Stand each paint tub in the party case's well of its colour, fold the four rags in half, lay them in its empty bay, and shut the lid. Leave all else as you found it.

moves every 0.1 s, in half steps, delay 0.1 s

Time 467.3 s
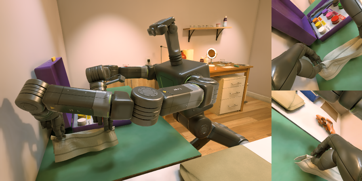C518 R470580392500600499530500405000t516534624i524547625m505545624r490543556l478542551e461546491 L428580381500600501531501405000t517461623i524446625m507445625r490457556l478458551e507546363

R528450526 L531452525
R528452528 L531454528
R530456533 L529452531
R528456538 L526456537
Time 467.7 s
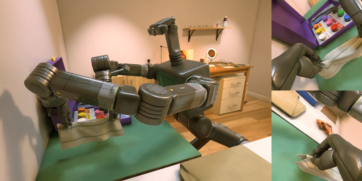C518 R476571398500600499530499405000t516534624i524547625m505545624r490543556l478542551e460540496 L433570386499600500531500405000t517461623i524446625m507445625r490457556l478458551e511543358

R524460546501500498500 L524460546e509480495
R520468555 L521468556
R516474565e491486555 L516474565
R511480571e491492565 L511480571
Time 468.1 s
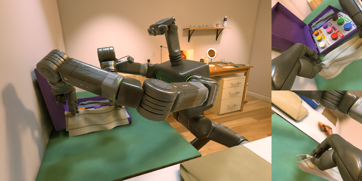C518 R480564409500600500530500405000t516534624i524547625m505545624r490543556l478542551e459537505 L437564397499600500531500405000t517461623i524446625m507445625r490457556l478458551e513540357

R507482573e494492565 L509482574
R503484575e494502567 L503484575
R498488578e495508569 L496488577
R489492579e497512573 L489492579
